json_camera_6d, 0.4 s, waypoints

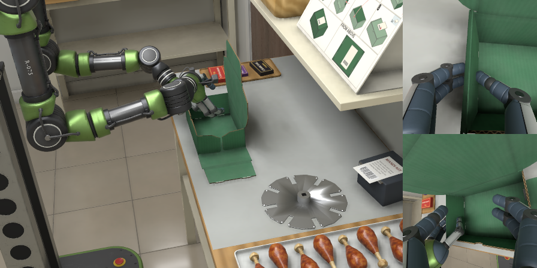R 40 -107 1740, 55 24 80, 20 89 -40, 69, tips 0 -44 146, 12 43 147, -12 42 146. L 5 -90 1914, 72 52 46, 16 52 -84, 12, tips 0 16 143, 12 -14 144, -12 -13 144. Base. Camera 996, -7 -84 -54
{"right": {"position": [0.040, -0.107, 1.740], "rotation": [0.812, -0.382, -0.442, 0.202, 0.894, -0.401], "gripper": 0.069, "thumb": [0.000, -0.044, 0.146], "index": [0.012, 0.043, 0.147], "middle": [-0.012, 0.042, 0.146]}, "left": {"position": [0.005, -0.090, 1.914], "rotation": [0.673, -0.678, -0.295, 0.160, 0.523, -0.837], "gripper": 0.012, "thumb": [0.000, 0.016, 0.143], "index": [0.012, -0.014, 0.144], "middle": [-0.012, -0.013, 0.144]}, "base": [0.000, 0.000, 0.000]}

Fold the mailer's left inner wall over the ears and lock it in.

{"right": {"position": [0.040, -0.162, 1.778], "rotation": [0.876, -0.210, -0.434, 0.168, 0.977, -0.134], "gripper": 0.070, "thumb": [0.000, -0.044, 0.146], "index": [0.012, 0.043, 0.147], "middle": [-0.012, 0.043, 0.146]}, "left": {"position": [0.005, -0.085, 1.918], "rotation": [0.679, -0.675, -0.287, 0.161, 0.519, -0.840], "gripper": 0.000, "thumb": [0.000, -0.005, 0.133], "index": [0.012, 0.002, 0.138], "middle": [-0.012, 0.000, 0.138]}, "base": [0.000, 0.000, 0.000]}
